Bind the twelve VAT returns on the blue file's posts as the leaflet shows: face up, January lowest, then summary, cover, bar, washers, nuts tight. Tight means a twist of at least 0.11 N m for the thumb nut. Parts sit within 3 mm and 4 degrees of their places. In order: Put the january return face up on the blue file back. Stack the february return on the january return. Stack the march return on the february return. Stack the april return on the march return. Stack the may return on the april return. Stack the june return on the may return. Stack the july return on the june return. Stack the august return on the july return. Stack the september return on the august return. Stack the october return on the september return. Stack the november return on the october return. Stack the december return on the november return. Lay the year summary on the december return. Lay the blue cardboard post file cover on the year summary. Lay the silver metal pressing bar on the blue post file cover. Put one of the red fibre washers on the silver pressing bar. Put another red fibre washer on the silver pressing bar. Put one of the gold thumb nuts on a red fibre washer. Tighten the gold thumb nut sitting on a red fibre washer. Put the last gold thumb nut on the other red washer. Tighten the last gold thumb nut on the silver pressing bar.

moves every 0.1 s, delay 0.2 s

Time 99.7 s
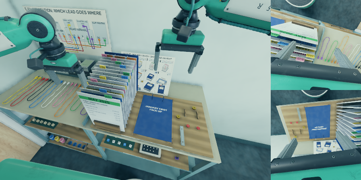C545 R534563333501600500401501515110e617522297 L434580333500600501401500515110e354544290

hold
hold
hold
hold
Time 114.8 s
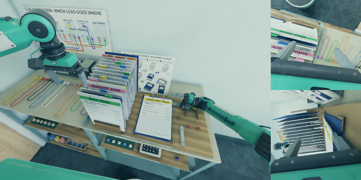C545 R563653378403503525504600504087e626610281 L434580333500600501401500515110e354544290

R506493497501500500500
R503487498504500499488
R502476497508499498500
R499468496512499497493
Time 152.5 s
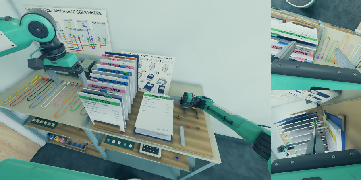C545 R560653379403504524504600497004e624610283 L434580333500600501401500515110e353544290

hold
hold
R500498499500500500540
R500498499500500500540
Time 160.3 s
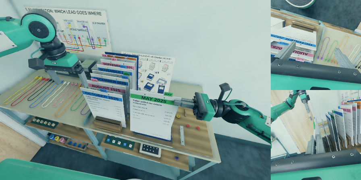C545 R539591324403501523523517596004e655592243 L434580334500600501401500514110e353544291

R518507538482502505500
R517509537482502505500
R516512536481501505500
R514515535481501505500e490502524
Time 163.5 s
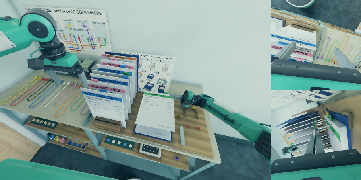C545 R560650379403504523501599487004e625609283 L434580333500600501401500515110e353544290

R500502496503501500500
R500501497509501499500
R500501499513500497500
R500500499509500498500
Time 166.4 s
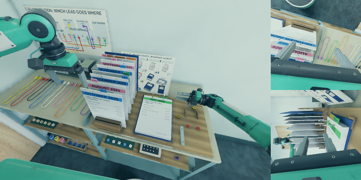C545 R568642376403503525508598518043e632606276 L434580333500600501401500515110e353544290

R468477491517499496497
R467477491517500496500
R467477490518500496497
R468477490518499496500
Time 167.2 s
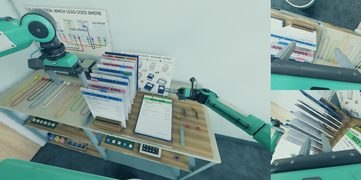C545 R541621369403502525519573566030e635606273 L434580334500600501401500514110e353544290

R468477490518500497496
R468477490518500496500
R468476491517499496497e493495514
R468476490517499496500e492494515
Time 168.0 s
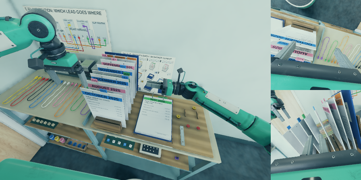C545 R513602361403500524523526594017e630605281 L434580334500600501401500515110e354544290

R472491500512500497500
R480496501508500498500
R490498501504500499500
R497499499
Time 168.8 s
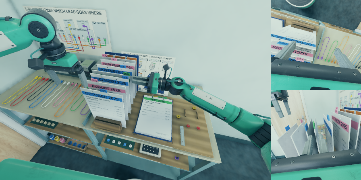C545 R496595360403501523523500597017e621603290 L434580333500600501401500515110e354544290

hold
R501499499
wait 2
R497500499
R492500500
R485499502
R481499504
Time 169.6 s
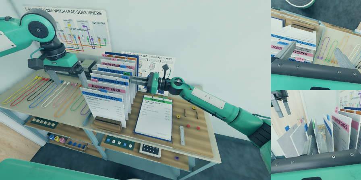C545 R495596360403501523523500597017e621604291 L434580333500600501401500514110e354544290

R484499503
R489498501
R496498500
R500499499
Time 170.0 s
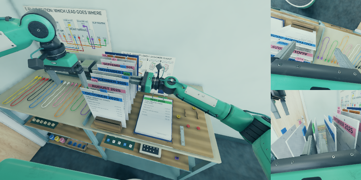C545 R488596362403501523523500597017e616603295 L434580333500600501401500514110e354544290

hold
R501499499501500500483
hold
hold
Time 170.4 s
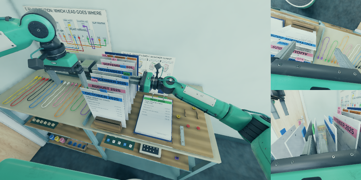C545 R487596362403501523523500597017e615603296 L434580333500600501401500515110e354544290

hold
R504496498
R509490496
R522486493
R538487489
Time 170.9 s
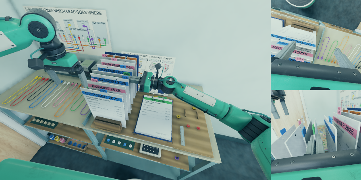C545 R487595362403501523523499597004e615603295 L434580333500600501401500515110e354544290

R550491487
R554495485e532504466
R554498485e530504464
R554498486e527504463
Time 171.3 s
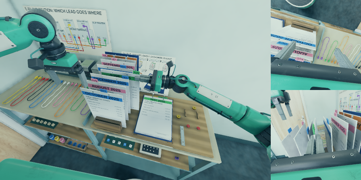C545 R502591359403501524524500597004e627600288 L434580333500600501401500515110e354544290

R554499486e525503462
R554499485e523501462
R551499490498500502500e519499467
R546498498495500503500e514496477
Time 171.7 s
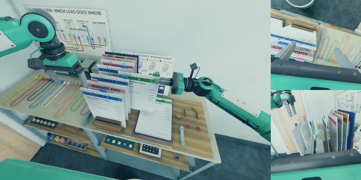C545 R525591353403501523523500597004e640600271 L434580333500600501401500514110e354544290

R536498509491500504500
R524497520486500504500
R516498526482501505500
R514500527482501505500
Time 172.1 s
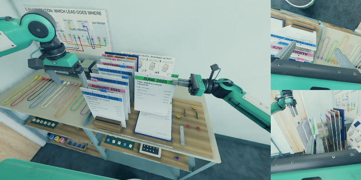C545 R545590353403501523523508597004e646598261 L434580334500600501401500514110e353544291

R514503525482501505500
R515505524482501505500
R514510523482501505500
R513512522482501505500
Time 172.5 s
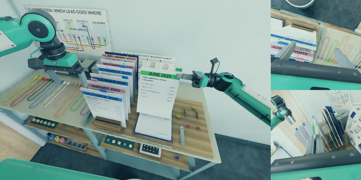C545 R552591364403501523522536591004e644595267 L434580334500600501401500515110e353544290

R511515520482501505500
R509517519481501505500
R507520517481501505500
R505521515482501505500
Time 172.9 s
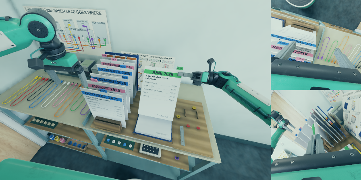C545 R557597374403501524519561577004e641595273 L434580333500600501401500515110e353544290

R504524513482501505500
R503526510482501504500
R502528508481501504500e489504511
R502530505481501505500e489505510
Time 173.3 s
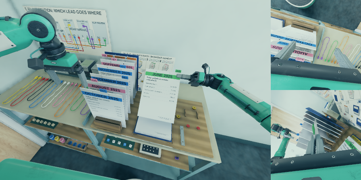C545 R560607382403502524515582556004e636596279 L434580333500600501401500515110e353544290

R501531502482500505500
R501532499481500505500
R500533496481501505500
R499534492481501505500
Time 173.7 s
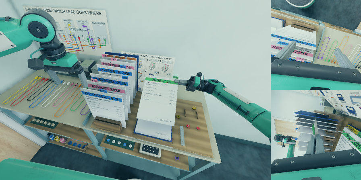C545 R561621384403502524510595531004e632599282 L434580333500600501401500515110e353544290

R499533489482500505500
R498531489483500504500
R498526490486501503500
R499517493490500503500
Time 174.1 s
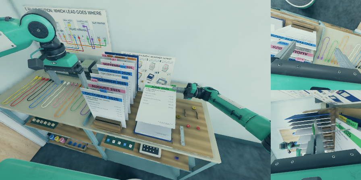C545 R561636382403503524503600503004e629604282 L434580333500600501401500515110e353544290

R500509495494500502500
R500502498
R500499499499500501500
R500498499
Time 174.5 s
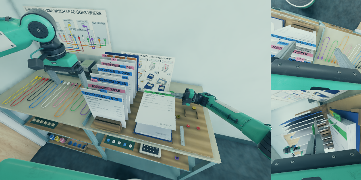C545 R560645379403504524500599487004e628607281 L434580333500600501401500514110e353544290

hold
hold
hold
R500497498
hold
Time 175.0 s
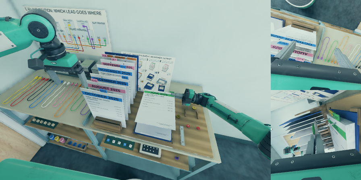C545 R560645379403504524500599486004e628607281 L434580333500600501401500514110e353544290

R500498499
hold
hold
R500501498
R500504498
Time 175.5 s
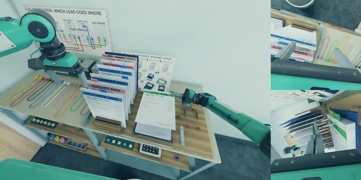C545 R560645379403504524500599487004e628607281 L434580333500600501401500515110e353544290

R500506498
R500508499
R500509500
R500509500
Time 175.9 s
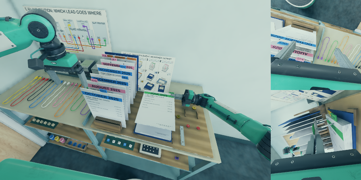C545 R560647379403504524500599487004e627608281 L434580333500600501401500515110e353544290

R500508500
R500506499
R500503497500501501500
R500501496503501500500
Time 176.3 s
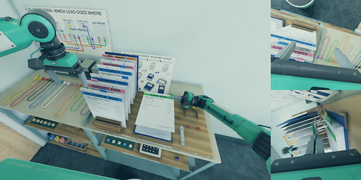C545 R560652379403503523500599487004e624610283 L434580333500600501401500514110e353544290

R500501497509500498500
R500501498514500497500
R500500499510500499500
hold
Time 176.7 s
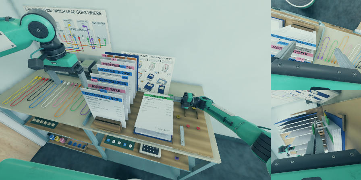C545 R560653379403504525503600497004e624611281 L434580333500600501401500515110e353544290

hold
hold
R500498499500500500540
R500499499500500500540
R500499498500500500540
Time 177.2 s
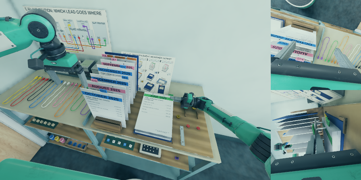C545 R560653379403503525504600503004e624612281 L434580333500600501401500515110e353544290

R500499498500500500522
hold
hold
R502499498
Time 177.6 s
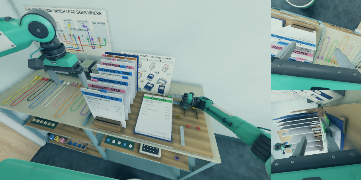C545 R560653379403504525504600503053e624612281 L434580333500600501401500514110e353544290

R506499497
R512498496e503496501
R518498495
R519498494
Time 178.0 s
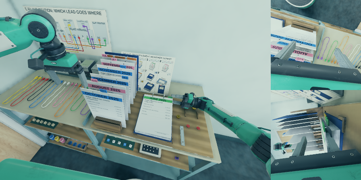C545 R562653378403503525504600503053e624612281 L434580333500600501401500515110e353544290

R515499495
R509496496501500500496
R505491498503500500500
R503481498506500499487
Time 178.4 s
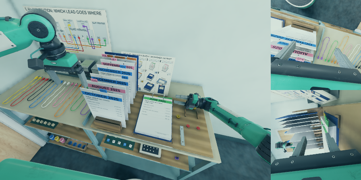C545 R569653377403503525504600503053e627610280 L434580333500600501401500515110e353544290

R502471498510499497500
R495466499514499496497
R485468502516500496500
R476472504517500496497
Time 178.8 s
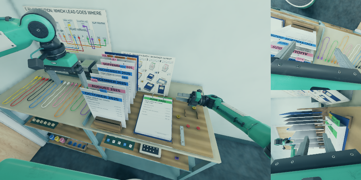C545 R570644376403503525507599515036e631608277 L434580333500600501401500515110e353544290

R472474505518499496500
R471474506518499496500
R471475505517500496500e495497509
R471475505518500496495e494497510
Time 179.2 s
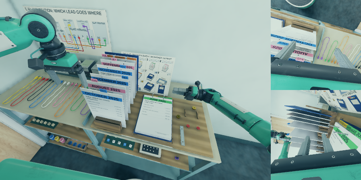C545 R559632379403503525513591540033e632606277 L434580333500600501401500514110e353544290

R471474505518499496500e492498511
R471474505518499496500e490499512
R472475505517500496500e490499511
R471475505517500496495e489499512
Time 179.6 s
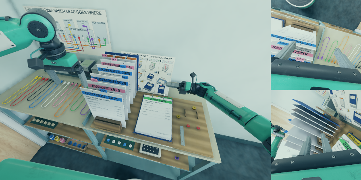C545 R546621382403502524518576563028e630604281 L434580333500600501401500515110e353544290

R471475504518500496500e489498513
R471475504518500496500
R472475505517499496500
R472475505517499496496
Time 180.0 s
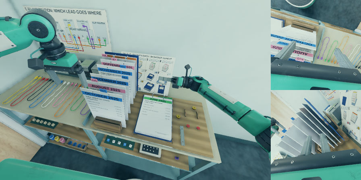C545 R533610384403501525521555581023e626603286 L434580333500600501401500515110e353544290

R471475505518500496500
R471475504518500496497
R472474504518500496500
R471478505517500497500
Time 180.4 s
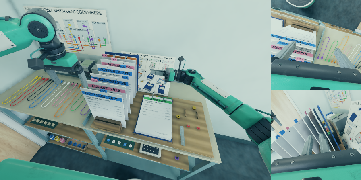C545 R520600387403501524523530593016e620602292 L434580333500600501401500514110e354544290

R469484506515500497500
R473490505512500497500
R481495503508500498500
R491498501504500499500
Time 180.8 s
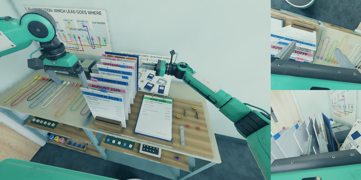C545 R507592390403500524523505597016e612601299 L434580333500600501401500514110e354544290

R497499499
hold
hold
hold
